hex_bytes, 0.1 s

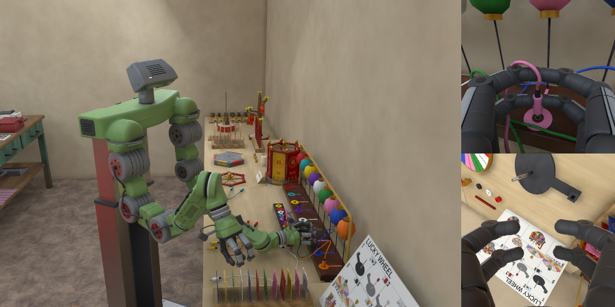R 31 725 1028, 39 85 -35, -34 48 81, 37, tips 19 -27 130, 18 26 131, -18 27 130, -18 -26 130. L 366 941 1578, 95 -3 31, 31 4 -95, 0, tips 18 6 129, 18 -3 130, -18 -11 128, -18 11 128. Base. Camera 1019, 0 34 94, 100 0 0

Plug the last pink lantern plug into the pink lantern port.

800800800800800800B378008008008008008008008008008008008007DD8027FE7FF7F87F8FFF800800800800800800800800800800800800800800800
